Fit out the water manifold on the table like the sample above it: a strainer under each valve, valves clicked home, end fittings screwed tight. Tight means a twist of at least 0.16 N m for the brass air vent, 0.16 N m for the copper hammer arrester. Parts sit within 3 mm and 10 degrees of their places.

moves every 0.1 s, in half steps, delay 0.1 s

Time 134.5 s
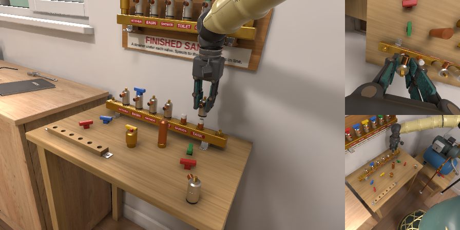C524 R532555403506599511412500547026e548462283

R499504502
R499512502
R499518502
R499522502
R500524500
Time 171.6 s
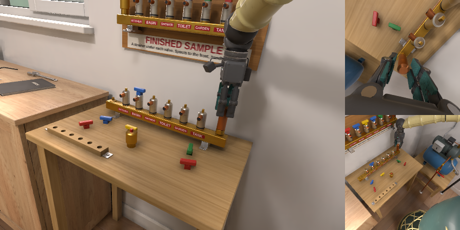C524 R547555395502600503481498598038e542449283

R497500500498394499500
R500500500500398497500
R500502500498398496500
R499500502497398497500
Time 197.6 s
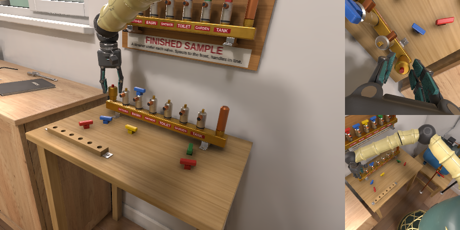C524 R447564448504600508410507456046e500472343

R500500500495398493500
R497502500494398492500
R500502500495398490500
R500500500495400493500
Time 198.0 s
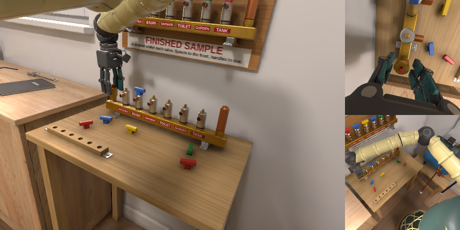C524 R446564449505600508460509409046e503477343

R500500500495400493500
R500500500497398492500
R498498499497398492500
R498500499494398492500
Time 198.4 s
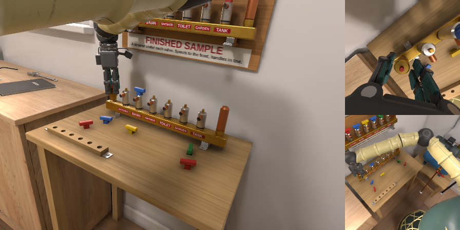C524 R447564448504600508545505411046e505482343

R500500500494398492500
R499500502495400493500
R500500500495404493500
R500500500497422495500
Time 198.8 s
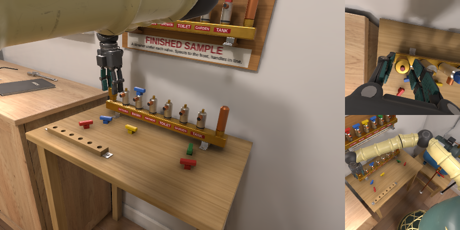C524 R447564448504600507591500458046e506485343

R500500500498446496500
R498500499500472497500
hold
hold
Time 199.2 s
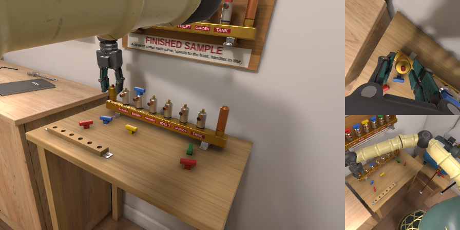C524 R446564448504600508598498483046e506486343

R500500500500500500480
hold
hold
hold
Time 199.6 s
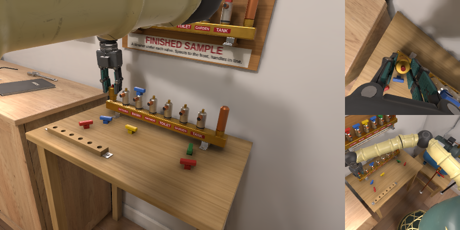C524 R447564448504600508598498483034e507486343

R500500500500508500500
R500500500502534501500
R500500500502562504500
R500500500505584507500e494482500
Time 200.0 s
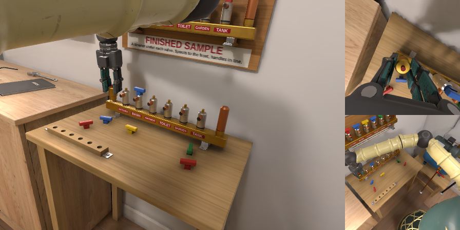C524 R446564449505600507591499458034e505485343

R500500500506598508500
R501500498505602510500
R501500498507602511500
R501500498508602509500
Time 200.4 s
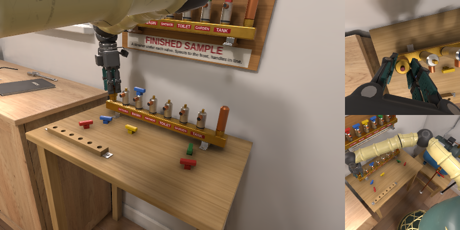C524 R446564449505600506537504407034e503481344

R501500498508602509500
R503500497509602508500
R503500497509602508500
R501500496508602506500
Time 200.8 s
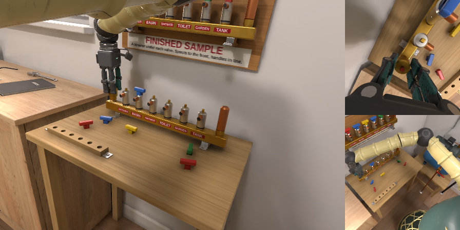C524 R446564449503600507451507413035e503478343

R501500496508602506500
R501500496506602505500e488468498
R501500496506602505500
R501500496506602505500
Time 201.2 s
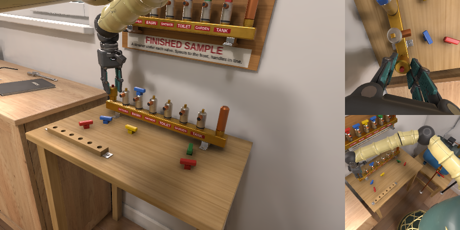C524 R446564449504600508407506464035e500473343

R501500496505602507500
R501500496503602508500
R501500496503602508500
R501500496503602508500
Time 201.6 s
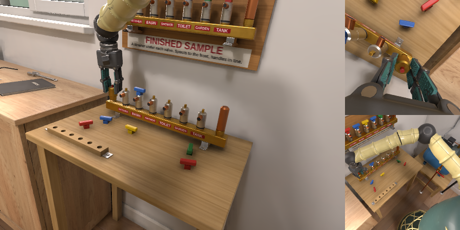C524 R447564449504600508409501541034e497467344

R500498497505602507500e477466499
R500498497505602507500
R500498497506602508500
R500498497508602509500
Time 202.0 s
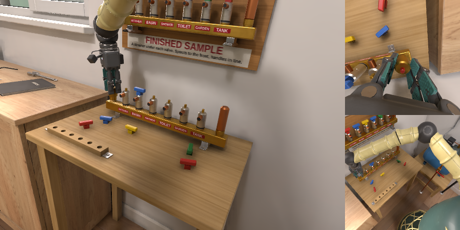C524 R446564449505600506474495596034e491461344

R500496497508602509500e474462496
R500496497508602509500
R500496497508596506500
R500496497507578504500
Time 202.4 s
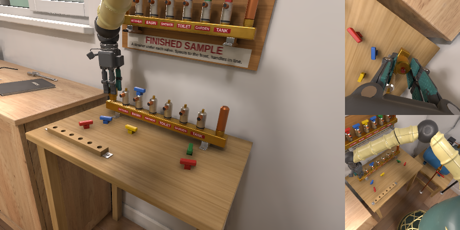C524 R446565449504600506546493589034e485455345

R501496496507556504500
R501496496506528502500
R501496496504508498500
hold
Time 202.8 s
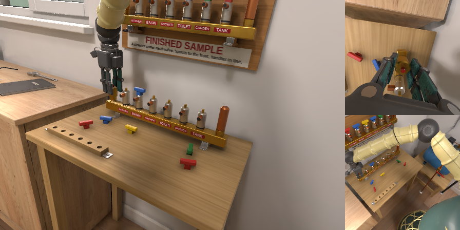C524 R446565449503600506562493578034e483453345

R500496497
R500496497503500497514
R500496497503500497512
hold
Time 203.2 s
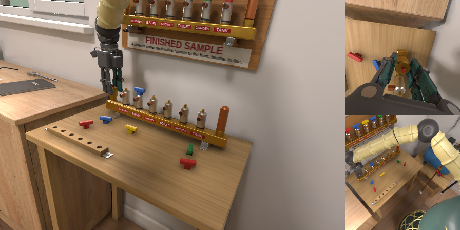C524 R446564449504600507562492578047e482452344

hold
R500502500500492500500
R500500500498466499500
R500500500498438496500
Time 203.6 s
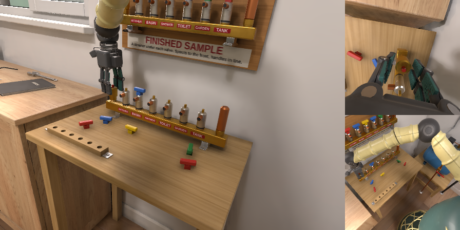C524 R446564449504600507547492588047e484453344

R500500500497416495500
R500500500495404493500
R500500500497398492500e525526498
R500500500497398492500
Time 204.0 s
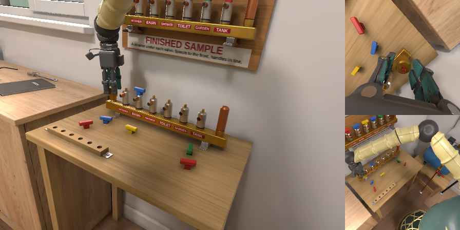C524 R447564449504600508484493598047e490459344

R498500499497400492500
R500500500495398493500
R500500500494398492500
R500500500497400492500
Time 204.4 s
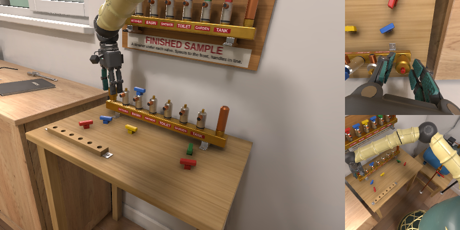C524 R447564449504600507414500550047e496466343

R498502499495400493500
R498502499494398492500
R500500500497398492500
R500500500495400493500
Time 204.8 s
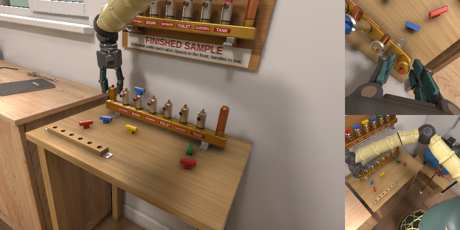C524 R447564448504600508401506484047e500472343

R500500500495398493500
R500500500495398493500e508514499
R499500502497398492500
R497500500497400492500
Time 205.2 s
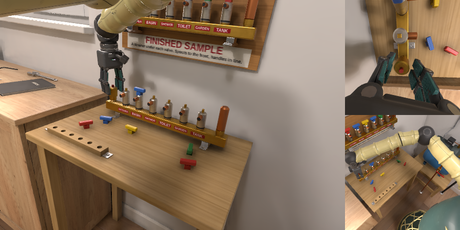C524 R447564449504600508442509419047e502476343

R498500499494400492500
R501500498494398492500
R500500500497398492500
R500500500497398492500
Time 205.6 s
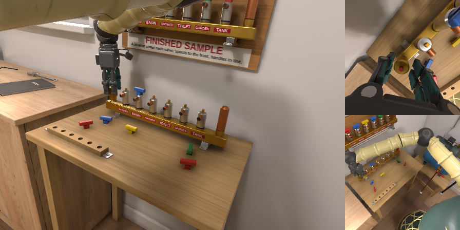C524 R446564449504600508517507402047e504480343

R500500500494400492500
R500500500494400492500
R499500502495398493500
R500500500495402493500
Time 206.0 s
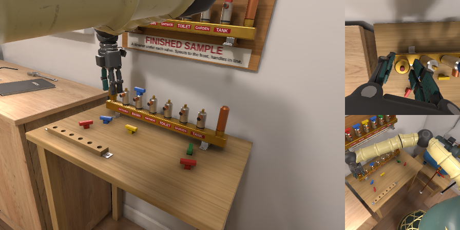C524 R446564449504600507582501442047e506484343

R500500500497422495500
R498500499498446496500
R498500499500472497500
hold
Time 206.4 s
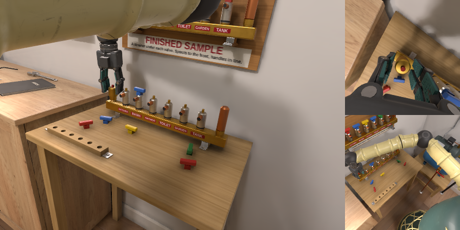C524 R447564448504600508598497482047e506486343

hold
R500500500500502500480
hold
R500498500500500500500
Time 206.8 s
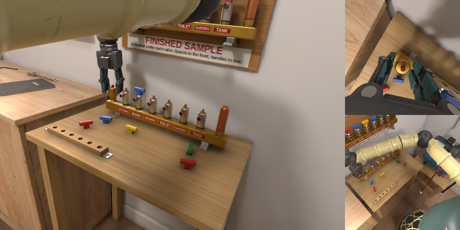C524 R447564449504600508598497482035e506486343

hold
R500498500500506500500
R500498500502534501500
R500498500503562505500
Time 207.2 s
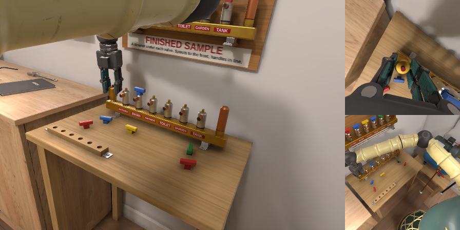C524 R446564449505600508594498465035e506485343

R500498500505584507500
R500500500505596507500
R501498498505600507500
R501498498506602508490
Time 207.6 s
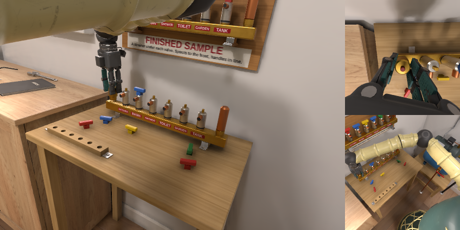C524 R446564449506600507546503411034e504483344

R501498498508602509500
R501498498508602509500
R501498496509602508500
R501498496510602506500e500474494
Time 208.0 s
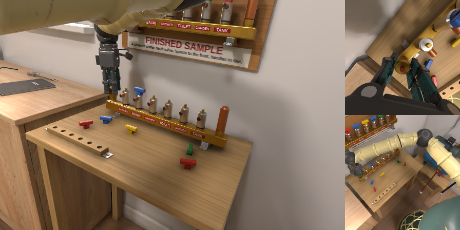C524 R446565449504600506469507405034e503480344

R501498496510602506500
R501498496509602505500
R501498496506602505500
R501498496506602505500e487470500
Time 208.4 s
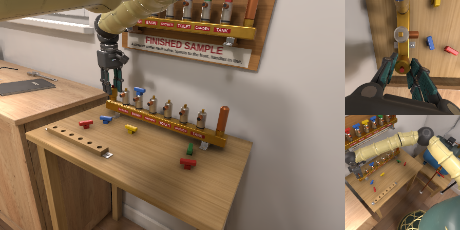C524 R446565449503600507416507447034e502476343

R501498496506602505500
R501498496505602507500
R501498496505602507500
R501498496503602508500e482468500
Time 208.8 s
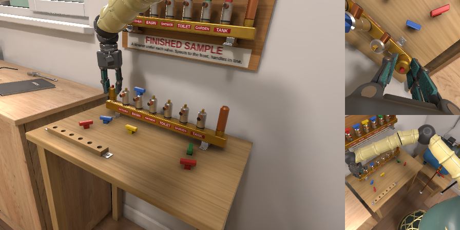C524 R447565449504600508403503522034e498470344

R500498494503602508500
R498498496506602508500
R498496496506602508500
R500496497505602510500
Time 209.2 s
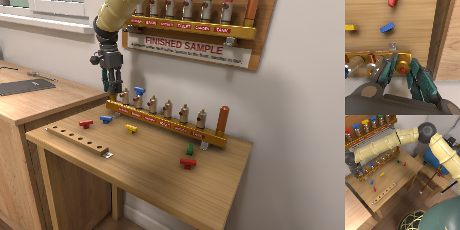C524 R447565449505600507447497585034e493463344

R500496497508602509500
R500496497509602508500
R500496497509602508500e471458497
R500496497510596506500
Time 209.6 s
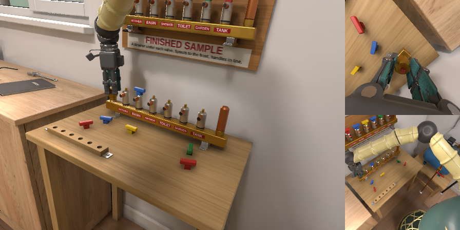C524 R446565449504600506523494597034e487458345

R500496497507578504500
R500496497506554502500
R500496497506528500500
hold
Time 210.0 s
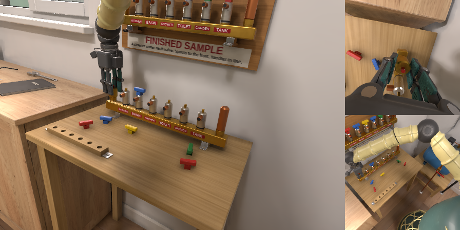C524 R446565449503600506561493579034e483454345

hold
R500496497503500497514
R500496497503500497512
hold
